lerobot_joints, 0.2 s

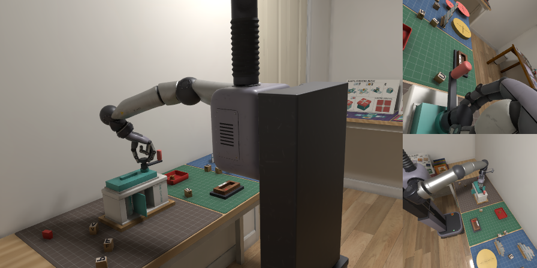R joints 103 -12 42 39 127 107 -20, 532 -11 193, -1 0 -100, -53 -85 1, 23, tips 13 20 105, 20 57 105, 5 56 105, -8 36 47. Torso joints 831. Base. Camera -437 639 552, 69 -68 -23, -71 -70 -5
{"j1.pos": 102.7, "j2.pos": -12.5, "j3.pos": 41.5, "j4.pos": 39.5, "j5.pos": 127.5, "j6.pos": 106.7, "j7.pos": -20.0, "grip.pos": 29, "thumb_x.pos": 12.9, "thumb_y.pos": 20.4, "thumb_z.pos": 104.5, "index_x.pos": 20.3, "index_y.pos": 56.7, "index_z.pos": 105.1, "middle_x.pos": 5.3, "middle_y.pos": 56.1, "middle_z.pos": 105.0, "ring_x.pos": -8.2, "ring_y.pos": 35.8, "ring_z.pos": 46.7, "t1.pos": 830.6, "forward.pos": 0.0, "left.pos": 0.0, "turn_left.pos": 0.0}

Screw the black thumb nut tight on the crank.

{"j1.pos": 109.2, "j2.pos": -9.4, "j3.pos": 42.0, "j4.pos": 55.2, "j5.pos": 121.0, "j6.pos": 97.4, "j7.pos": -28.7, "grip.pos": 30, "thumb_x.pos": 12.8, "thumb_y.pos": 18.9, "thumb_z.pos": 104.5, "index_x.pos": 20.2, "index_y.pos": 58.2, "index_z.pos": 105.0, "middle_x.pos": 5.4, "middle_y.pos": 57.6, "middle_z.pos": 105.0, "ring_x.pos": -8.2, "ring_y.pos": 35.8, "ring_z.pos": 46.6, "t1.pos": 830.6, "forward.pos": -0.1, "left.pos": -0.2, "turn_left.pos": 0.0}
